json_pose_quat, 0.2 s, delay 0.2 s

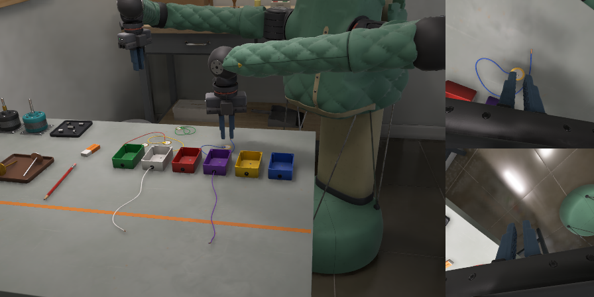R 703 -315 145, 0 0 -100, -98 -18 0, 12. L 687 155 39, 0 0 -100, -81 59 0, 13. Camera 1378 1035 569, -54 -71 -46, -78 62 -4
{"right": {"position": [0.703, -0.315, 0.145], "rotation": [0.003, -0.768, 0.640, 0.000], "gripper": 0.012}, "left": {"position": [0.687, 0.155, 0.039], "rotation": [0.001, -0.453, 0.892, 0.000], "gripper": 0.013}}

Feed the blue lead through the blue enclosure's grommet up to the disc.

{"right": {"rotation": [0.003, -0.769, 0.640, -0.001]}, "left": {"position": [0.675, 0.153, 0.032], "rotation": [0.000, -0.501, 0.865, 0.001]}}
